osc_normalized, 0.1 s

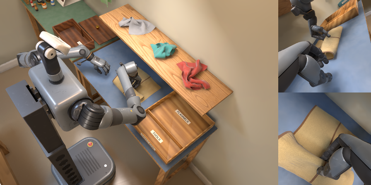R 523 54 889, -42 2 -91, 91 0 -42, 13, tips 16 21 124, 24 50 125, 6 52 126, -14 61 120. L 429 254 902, 15 -22 -96, -55 79 -27, 26, tips 17 -25 123, 25 -68 125, 6 -68 125, -14 -68 121. Base. Camera -111 -728 2259, 39 42 -82, 78 -62 5

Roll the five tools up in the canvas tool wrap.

[0.008, -0.001, 0.000, -0.002, -0.019, 0.000, 1.00, 0.000, 0.000, 0.000, 0.000, 0.000, 0.000, 0.000, 0.000, 0.000, 0.000, 0.000, 0.000, 0.000, 0.000, 0.000, 0.000, 0.000, 0.000, 0.45, 0.000, 0.000, 0.000, 0.000, 0.000, 0.000, 0.000, 0.000, 0.000, 0.000, 0.000, 0.000, 0.000, 0.000, 0.000]
